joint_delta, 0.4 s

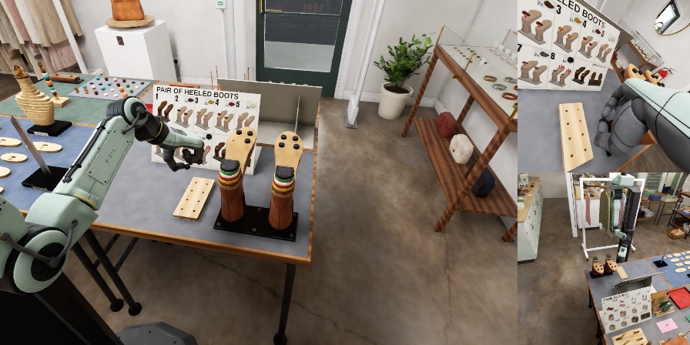R joints -100 3 105 -24 -79 40, 60 503 166, 0 0 -100, 53 85 0, 4, tips 22 37 129, 25 68 131, 8 54 76, -13 51 68. Torso joints 800. Base. Camera 500 -42 714, -27 71 -65, 93 36 1

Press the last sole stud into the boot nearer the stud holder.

R519553534513426449496t501508497i501492496m500500500r500499500 B500500500
